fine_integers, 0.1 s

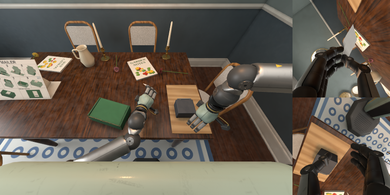R 347 -266 953, -4 6 -100, -59 80 7, 49, tips 0 -34 145, 23 33 146, 0 32 146, -23 33 146. L 538 -20 988, 95 -26 -18, 1 61 -79, 0, tips 0 8 144, 23 -3 146, 0 -5 147, -23 2 143. Base. Head 0 55. Camera 126 -2 1497, 57 0 -82, 0 -100 0
34703,-26564,95316,9733,-29674,-1012,4879,0,-3426,14479,2303,3287,14630,0,3223,14616,-2303,3251,14612,53845,-1952,98758,-6008,17398,-8647,0,0,798,14440,2303,-269,14624,0,-493,14733,-2303,173,14320,0,0,0,8,9595

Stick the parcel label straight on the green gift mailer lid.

34689,-26525,95334,9731,-29675,-988,4897,0,-3470,14485,2303,3319,14634,0,3252,14618,-2303,3280,14615,53836,-1908,98765,-6008,17390,-8637,0,0,-91,14041,2303,-138,14577,0,977,14027,-2303,178,14310,-532,-1001,1244,18,9593
